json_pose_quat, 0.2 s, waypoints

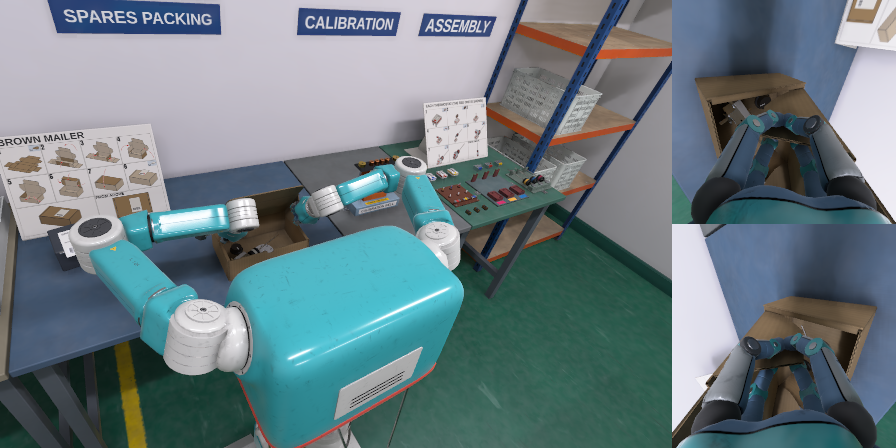R 464 -129 926, 68 -1 -73, -46 77 -44, 0, tips 0 -7 121, 8 0 123, 0 7 123, -7 0 122. L 469 96 930, 65 -1 -76, 48 77 41, 0, tips 0 6 123, 7 0 123, 0 -8 123, -8 0 123. Base. Camera -345 338 1663, 62 -47 -63, -51 -85 14
{"right": {"position": [0.464, -0.129, 0.926], "rotation": [0.345, -0.315, 0.875, -0.127], "gripper": 0.000, "thumb": [0.000, -0.007, 0.121], "index": [0.008, 0.000, 0.123], "middle": [0.000, 0.007, 0.123], "ring": [-0.007, 0.000, 0.122]}, "left": {"position": [0.469, 0.096, 0.930], "rotation": [0.330, 0.316, 0.882, 0.114], "gripper": 0.000, "thumb": [0.000, 0.006, 0.123], "index": [0.007, 0.000, 0.123], "middle": [0.000, -0.008, 0.123], "ring": [-0.008, 0.000, 0.123]}, "base": [0.000, 0.000, 0.000]}

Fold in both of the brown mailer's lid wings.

{"right": {"position": [0.458, -0.133, 0.909], "rotation": [0.377, -0.329, 0.853, -0.150], "thumb": [0.000, 0.016, 0.104], "index": [-0.026, 0.000, 0.090], "middle": [0.000, -0.028, 0.090], "ring": [0.026, 0.000, 0.091]}, "left": {"position": [0.464, 0.097, 0.921], "rotation": [0.351, 0.326, 0.868, 0.130], "thumb": [0.000, -0.023, 0.099], "index": [-0.028, 0.000, 0.088], "middle": [0.000, 0.027, 0.091], "ring": [0.028, 0.000, 0.091]}}
